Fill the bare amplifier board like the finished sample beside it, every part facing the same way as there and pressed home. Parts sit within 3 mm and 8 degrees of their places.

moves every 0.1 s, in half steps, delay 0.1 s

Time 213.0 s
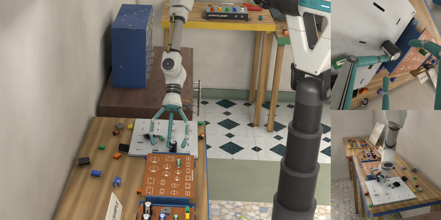C527 R510754671492573432497432427074t500504696i554532700m446531700e532620762

hold
hold
hold
hold
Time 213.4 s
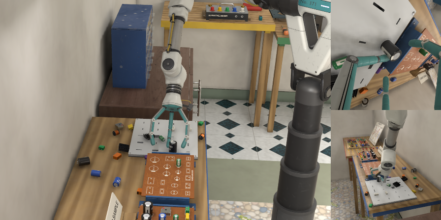C527 R510754671492573432497432427073t500504696i554532700m446531700e532620762

hold
hold
hold
hold
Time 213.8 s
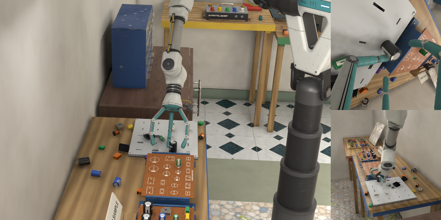C527 R510754671491573432497432427073t500504696i554532700m446531700e532620762

hold
hold
hold
hold
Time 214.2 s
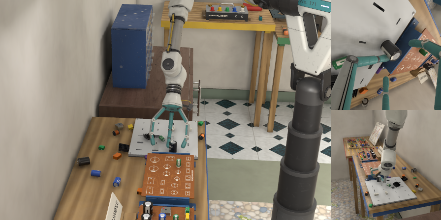C527 R510754671492573432498432427073t500504696i554532700m446531700e532620762

hold
hold
hold
hold
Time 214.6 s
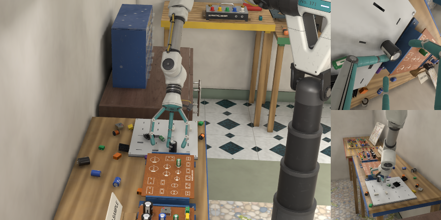C527 R510754671492573432498432427073t500504696i554532700m446531700e532620762

hold
hold
hold
hold
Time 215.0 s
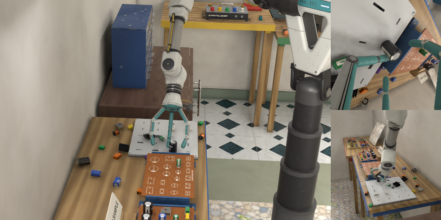C527 R510754671492573432498432427073t500504696i554532700m446531700e532620762

hold
hold
hold
hold
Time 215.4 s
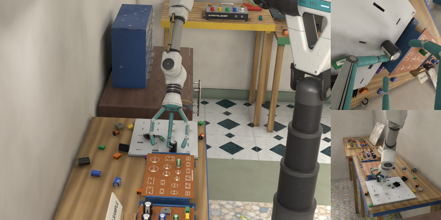C527 R510754671492573432498432427073t500504696i554532700m446531700e532619762

hold
hold
hold
hold
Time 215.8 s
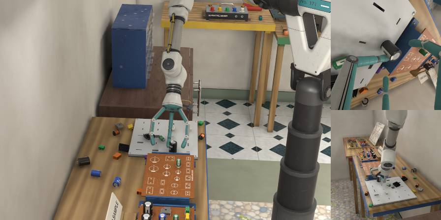C527 R510754671492573432498432427073t500504696i554532700m446531700e532619762

hold
hold
hold
hold
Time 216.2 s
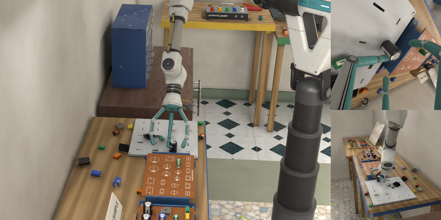C527 R510754671492573432498432427073t500504696i554532700m446531700e532619762

hold
hold
hold
hold
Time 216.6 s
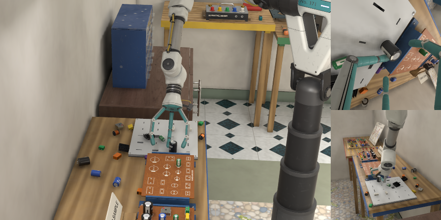C527 R510754671492573432498432427073t500504696i554532700m446531700e532620762

hold
hold
hold
Re522520517
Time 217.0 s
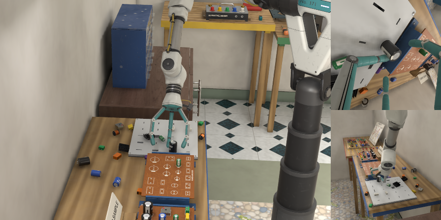C527 R510754671492573432498432427073t500504696i554532700m446531700e532619762

hold
hold
R558502503e526524519
Re532524525
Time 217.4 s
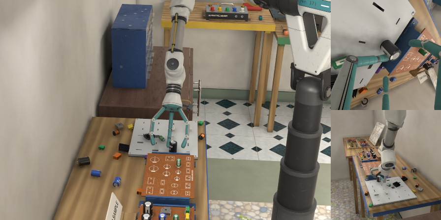C527 R510754671492573432498431427073t500503696i554532700m446531700e533620762

R558502503500496491500
hold
hold
Re539528529
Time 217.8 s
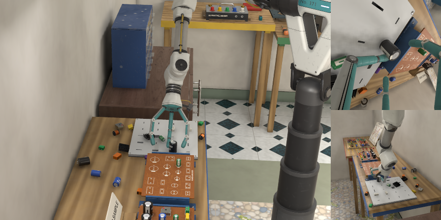C527 R510754671492572431498431428073t500503696i554532700m446531700e534620763

R561502502
R562502501500496491500
hold
R564504497e557546541
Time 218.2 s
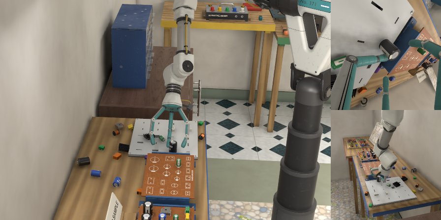C527 R510753671492571430498430428072t500502697i554532700m446531700e533619763

R565502498e559546542
Re575556550
Re597568560
R565504502e615582561
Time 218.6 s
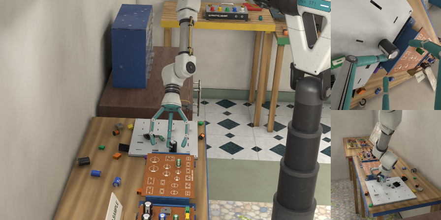C527 R510753670494571430498429429072t500502697i554532700m446531700e537622766

R564506504e612582550
R563506503e600574534
R561506507e595570524
R559506506e597574516
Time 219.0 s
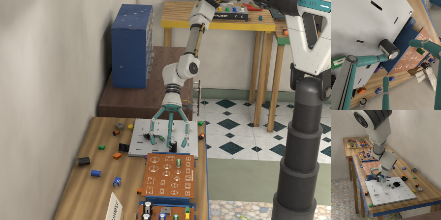C527 R510753670493571430498430429072t500502697i554532700m446531700e555635775

R558506507505498491500e599578508
Re602584498
Re603584489
Re601586479
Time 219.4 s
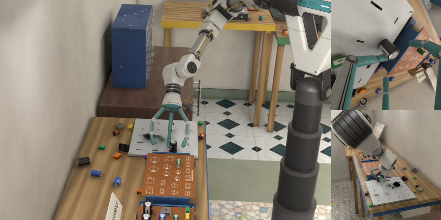C527 R510753670493572431498430428072t500502697i554532700m446531700e571649776

R558508507e597584470
R553508505e579574466
R533508498e536554470
R517508491
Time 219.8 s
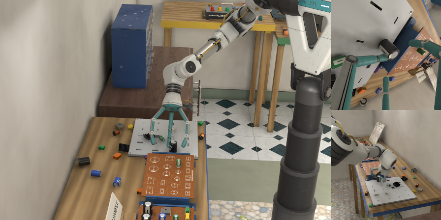C527 R510753671492572431498431428072t500502697i554532700m446531700e586663771

R499506486
R488498484
R488478489
R494450494504502498500
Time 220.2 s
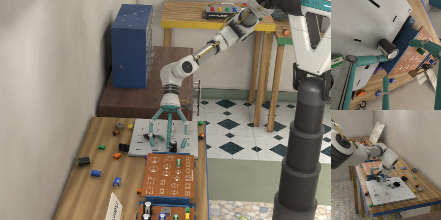C527 R509753669496572431496431428072t500502696i554532700m446531700e584667768

R500424500510506494500
R507412499520512489500
R512414495536522481500
R508430491549532475500
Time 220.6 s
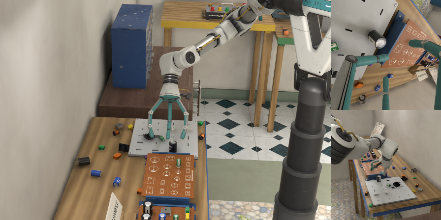C527 R509741669496578437490437423072t500502696i554532700m446531700e582663770

R492450491556542474500e401488476
R481472489559546476500
R489494487562548480500
R507510488559548485500
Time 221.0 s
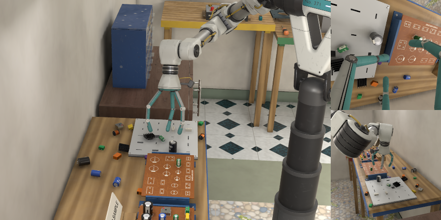C527 R508735669498594466463468413072t500502696i554532700m446531700e567660768

R527524492553544491500
R539532497542536494500
R535538499527524497500
R523536499516514500500
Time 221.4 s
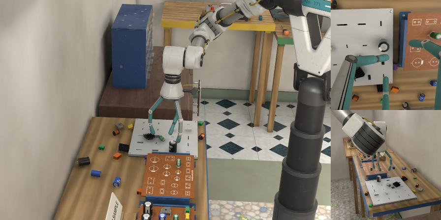C527 R512740670499600496442496419072t500502696i554532700m446531700e551664757

R512526500507506499500
hold
hold
hold
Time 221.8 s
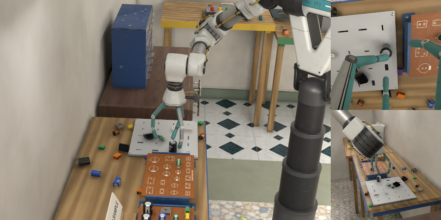C527 R514744670500600501438500421072t500502696i554532700m446531700e551668753

hold
Rt500492502i495496500m506497500
Rt500485502i478487500m523487500
Rt500485502i478487500
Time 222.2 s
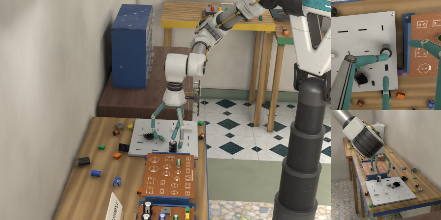C527 R514744670500600500438500421068t500497698i551529700m449529700e551668753

Rt500485501i480489500m519489499
Rt500484501
Rt500484501m505497500
hold
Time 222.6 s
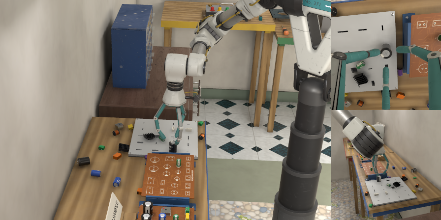C527 R514744670500600500438500421047t500476699i528516700m472516699e551668753

hold
hold
R504510500
R505524498
R505536498
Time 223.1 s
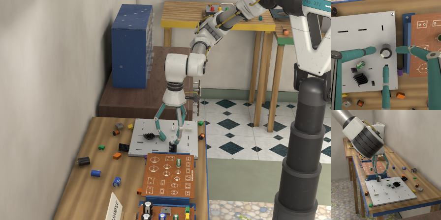C527 R514745670500600500438500421050t500469700i527516700m473516700e551668753

R504540500
R503536499
R502528501
R503518499
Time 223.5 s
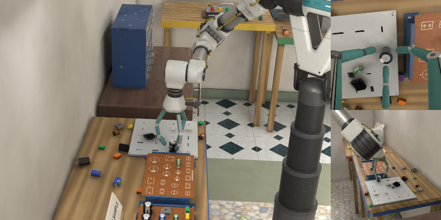C527 R514751670500600500438500421050t500469700i527516700m473516700e553670752

R503510499
hold
hold
hold
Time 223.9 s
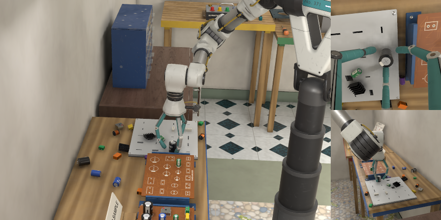C527 R514754670500600500438500421050t500469700i527516700m473516700e553671752

Rt500513500i490494500m512493500
Rt500520497i478487493m522487493
Rt500523494i478487493m522487493
Rt500523493i478487491m522487491
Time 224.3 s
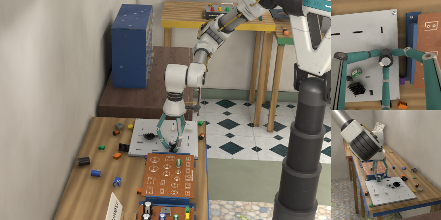C527 R514754670500600500438500421025t500482699i517510698m483510698e554671752

Rt500525491i479487491m521487491
Rt500525490
Ri479486491m521486491
Rt500523491
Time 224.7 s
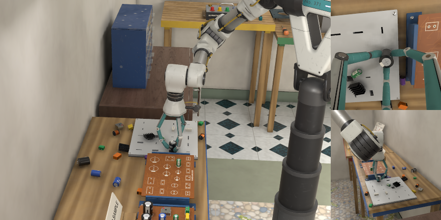C527 R514754670500600500438500421024t500484698i516511698m484511698e554671752

Rm521485491
hold
hold
R496496495500488500500
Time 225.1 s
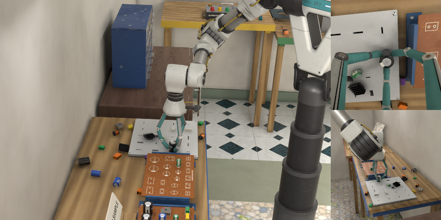C527 R514754670500600500438500421024t500485698i516511698m484511698e554671752

R492496493500476500500
R487496490500468500500
R484496488499466502500m522487491
R480496486497466501500i481486492m523490491
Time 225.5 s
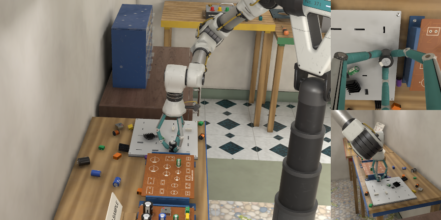C527 R514754670501600501449501414024t500483698i515510698m483508698e552670751

R477496487497468501500t500526491i482486492m523492492
R475496488499472502500
R475496488498478503500
R475496488498484503500
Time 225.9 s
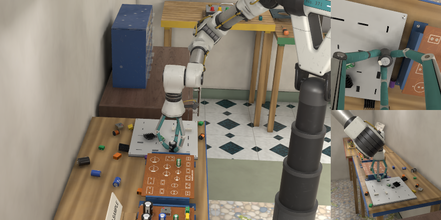C527 R514754669502600501464502407024t500481699i514510698m482504697e548668751

R476496489
hold
Rm518495493
Rm518494493
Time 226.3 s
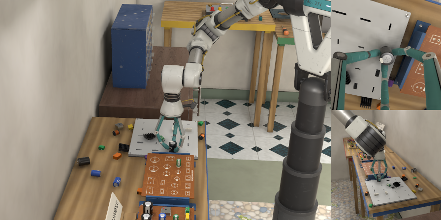C527 R513754669502600501469502405023t500481699i518510699m488503697e547667751

hold
hold
R498494495498488503500
R507494499495478504500
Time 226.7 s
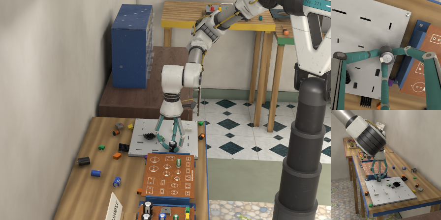C527 R512754669501600501469502405023t500481699i519510699m489503696e547667751

R509494508489472503500
R509496517484474505500
R508496518482482504500e513450551
R506496517485490503500e515458543
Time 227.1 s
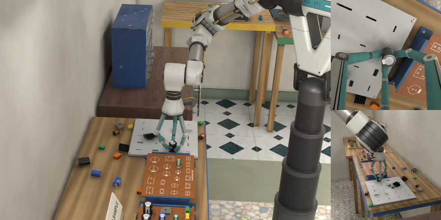C527 R513754670500600495483495402023t500486698i516517699m486506697e547662755

R504496514
R504496509
hold
hold
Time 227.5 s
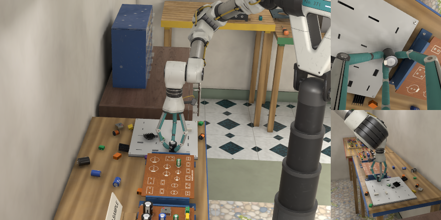C527 R513754671499599489486489402023t500489697i515520699m485508698e549658760

R505494512496500500500
R506492517493500501500
R507492520
R508492518t500516493i480474490
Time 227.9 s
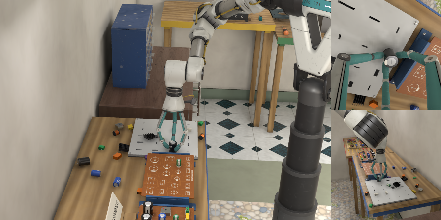C527 R513754672499599486486486402022t500491696i516522700m485508698e550656762

R506492513
hold
hold
hold
